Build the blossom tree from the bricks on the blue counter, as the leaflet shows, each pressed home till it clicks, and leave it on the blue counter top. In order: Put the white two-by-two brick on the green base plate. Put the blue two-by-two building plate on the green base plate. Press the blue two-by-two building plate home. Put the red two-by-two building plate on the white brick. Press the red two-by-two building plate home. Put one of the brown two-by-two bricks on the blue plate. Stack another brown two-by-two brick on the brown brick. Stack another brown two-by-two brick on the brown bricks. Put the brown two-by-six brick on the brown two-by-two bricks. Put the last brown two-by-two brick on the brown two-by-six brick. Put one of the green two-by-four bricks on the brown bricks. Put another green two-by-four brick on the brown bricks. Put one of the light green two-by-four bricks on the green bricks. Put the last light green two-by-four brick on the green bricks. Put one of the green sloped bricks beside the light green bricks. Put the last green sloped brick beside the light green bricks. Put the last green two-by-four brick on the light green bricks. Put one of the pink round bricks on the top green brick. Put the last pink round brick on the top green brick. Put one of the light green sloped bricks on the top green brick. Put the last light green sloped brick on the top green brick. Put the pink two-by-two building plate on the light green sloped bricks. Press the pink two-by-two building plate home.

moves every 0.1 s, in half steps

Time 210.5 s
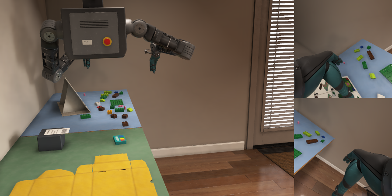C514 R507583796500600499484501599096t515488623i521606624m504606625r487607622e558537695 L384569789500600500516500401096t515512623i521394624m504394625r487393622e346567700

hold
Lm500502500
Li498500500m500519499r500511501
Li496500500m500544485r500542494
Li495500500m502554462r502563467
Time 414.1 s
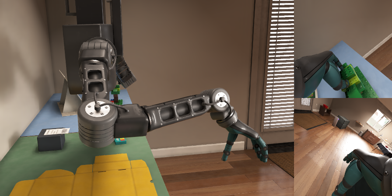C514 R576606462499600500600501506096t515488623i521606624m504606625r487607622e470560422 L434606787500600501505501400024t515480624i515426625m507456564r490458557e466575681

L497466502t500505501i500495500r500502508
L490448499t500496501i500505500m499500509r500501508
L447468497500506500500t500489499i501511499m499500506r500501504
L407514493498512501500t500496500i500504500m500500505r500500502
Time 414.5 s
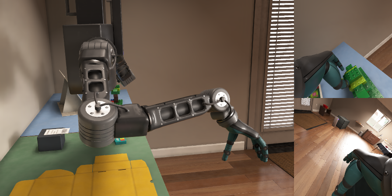C514 R577606463499600500600501506096t515488623i521606624m504606625r487607622e470560422 L427600787500600501503501400017t515475624i515430625m506457573r490460565e464573683

L406564492498514501500t500491499i501508499m500500501
L440592494498514501500t501482495i502518495m500500497r500500497
L476588496498510501500t500503500i500499500m500499500r500500501e479508496
L492564498499506503500i499492502r500500501
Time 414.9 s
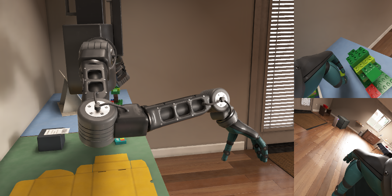C514 R576606462499600500600501506096t515488623i521606624m504606625r487607622e470560422 L416616785499600500494500400008t515469623i516437624m506456573r490460565e456574684

L498532501501502502500m500500502
L498512501
hold
hold
hold
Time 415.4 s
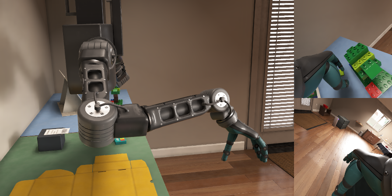C514 R576606462499600500600501506096t515488623i521606624m504606625r487607622e470560422 L416618786499600500494500400020t515478624i515430626m506457574r490460566e455574683

B499503501
B499510503
B498521507
B497533512
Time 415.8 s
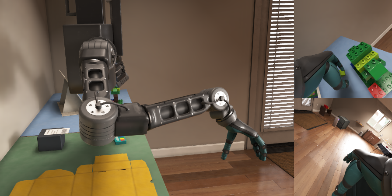C514 R576606465499600500600501507096t515488623i521606624m504606625r487607622e471560426 L414619787499600500494500400020t515478624i515430626m506457574r490460566e454574687

B496544516
B495554519
B495561521
B496567523
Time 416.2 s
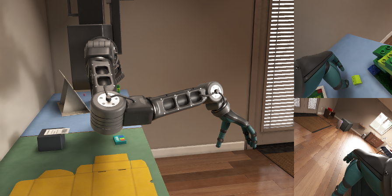C514 R578606489499600500599501511096t515488623i521606624m504606625r487607622e474560447 L401619804499600500499500400020t515478624i515430626m506457574r490460566e444574707

B497570524
B498572525
B500572525
B501570524
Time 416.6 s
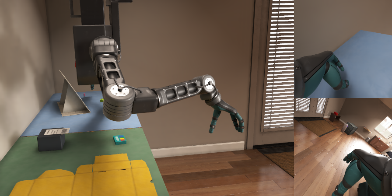C514 R578606532499600500598501519096t515488623i521606624m504606625r487607622e478560478 L378618832499600500507500400020t515478624i515430626m506457574r490460566e430574735

B501565522
B502558520
B503550518
B503541515
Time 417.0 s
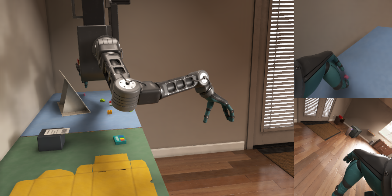C514 R579606565499600500597501525096t515488623i521606624m504606625r487607622e482560505 L361618853499600500512500401020t515478624i515430626m506457574r490460566e419574759

B503531511
B502519507
hold
hold
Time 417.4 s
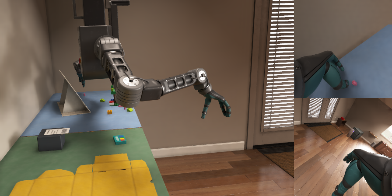C514 R579606577499600500596501527096t515488623i521606624m504606625r487607622e483560515 L355618860499600500515500401020t515478624i515430626m506457574r490460566e414574768

hold
hold
hold
hold
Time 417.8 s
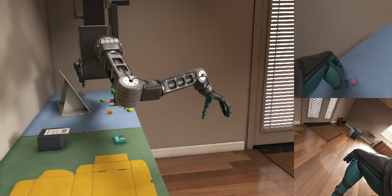C514 R579606576499600500596501527096t515488623i521606624m504606625r487607622e483560515 L355618859499600500515500401020t515478624i515430626m506457574r490460566e415574767

hold
hold
L500502500
L500520496507500500500
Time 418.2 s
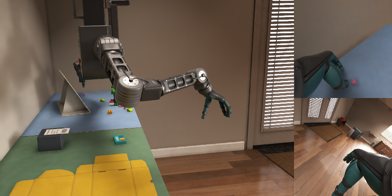C514 R579606576499600500596501527096t515488623i521606624m504606625r487607622e483560515 L355618859499600500515500401020t515478624i515430626m506457574r490460566e415574767

L499540491514500501500
L501548490513500502500
L500540496
L498522501503500501500
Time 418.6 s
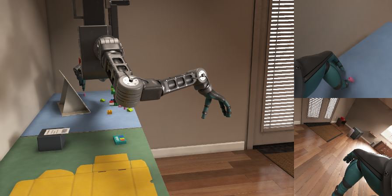C514 R579606576499600500596501527096t515488623i521606624m504606625r487607622e483560515 L355625858498600507515507401020t515478624i515430626m506457574r490460566e416578764

hold
hold
hold
hold
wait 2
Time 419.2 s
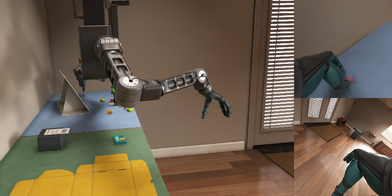C514 R579606576499600500596501527096t515488623i521606624m504606625r487607622e483560515 L355627858498600508515508401020t515478624i515430626m506457574r490460566e416579764

L502500499
hold
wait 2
L500512500
L502522499
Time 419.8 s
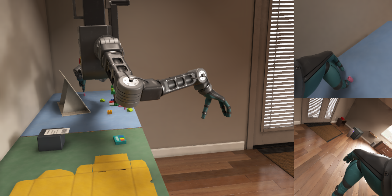C514 R579606576499600500596501527096t515488623i521606624m504606625r487607622e483560515 L355628858498600508515508401020t515478624i515430626m506457574r490460566e416579764

L502530499
L502532499t500496501i500506500
L500530500
L500522500t500496500i500506500
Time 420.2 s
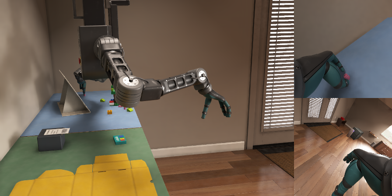C514 R579606576499600500596501527096t515488623i521606624m504606625r487607622e483560515 L355633858498600508515508401017t515476624i515433626m506457574r490460566e415580763

L500514500t500494500i500506500
L500508500i500506500
Lt500495500i501506500
Lt500495500i501506500
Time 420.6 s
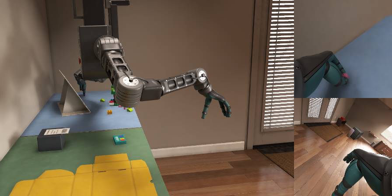C514 R579606576499600500596501527096t515488623i521606624m504606625r487607622e483560515 L355636858498600508515508401006t515470625i516440626m506457574r490460566e415580762

Lt500499500i500502500
Lt500495498i501506497
Lt501489497i502511496m500500497r500500497
Lt501486495i502513495
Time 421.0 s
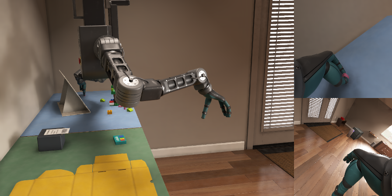C514 R579606576499600500596501527096t515488623i521606624m504606625r487607622e483560515 L355636858498600508515508401004t515469624i516443625m506457573r490460565e415580762

Lt501486496m500500497r500500497
Lm500500497r500500497
Lm500500497
L500486500500502500500t501489497i502511497m500500497r500500497
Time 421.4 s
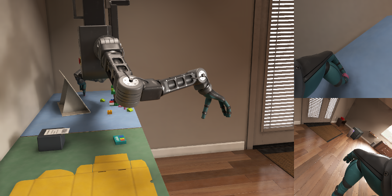C514 R579606576499600500596501527096t515488623i521606624m504606625r487607622e483560515 L355636858498600508515508401004t515468624i516443625m506456569r490460561e415580762

L500460500500506500500t501490497i501510497m500500497r500500497
L505428492498522501500t501491497i501509497m500500497e505490509
L517400478496546500500t501491498i501508497m500500497r500499498
L533394459493566500500t501492498m500500497
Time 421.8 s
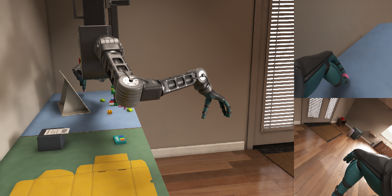C514 R579606576499600500596501527096t515488623i521606624m504606625r487607622e483560515 L357624856499600507499507400004t515469624i516443626m507456566r490459558e415579763

L545408440491574501500i501507498m500499498r500499499
L556430426491574501500r500499499
L562450420491568501500
L554474432494556501500m500500501r500499500
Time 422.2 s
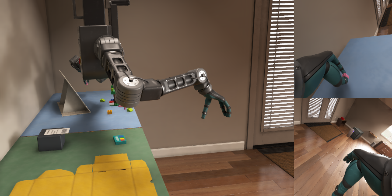C514 R579606576499600500596501527096t515488623i521606624m504606625r487607622e483560515 L367608843499600502453501412005t515469624i516442626m507455564r490458557e414581761

L536500452496538500500t501493498i501507498
L519514474496522498500r500500501
L507512489496510498500
hold
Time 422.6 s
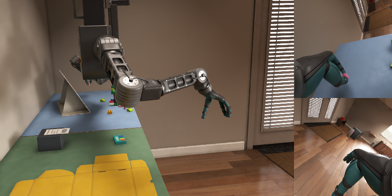C514 R579606576499600500596501527096t515488623i521606624m504606625r487607622e483560515 L373609836499600500437499422005t515469624i516442626m507455565r490458557e415583759

hold
hold
B500496497
B498484487
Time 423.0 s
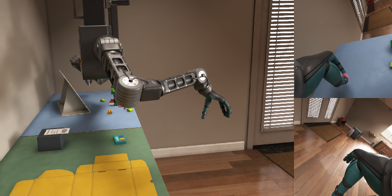C514 R579606575499600500596501526096t515488623i521606624m504606625r487607622e483560514 L374608836499600500436499423005t515469624i516442626m507455565r490458558e415583759

B496468472
B496453459
B496444452
B497441450
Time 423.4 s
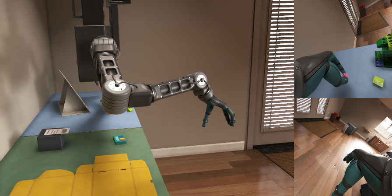C514 R574606540499600500599501515096t515488623i521606624m504606625r487607622e473560494 L400609822499600500428499431005t515469624i516442626m507455565r490458558e429583744

B500446454
B502457462
B502473476
hold
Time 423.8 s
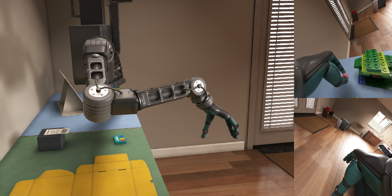C514 R568606510499600500600501506096t515488623i521606624m504606625r487607622e462560472 L421609808499600500422499438005t515469624i516442626m507455565r490458558e445583725

hold
hold
hold
hold
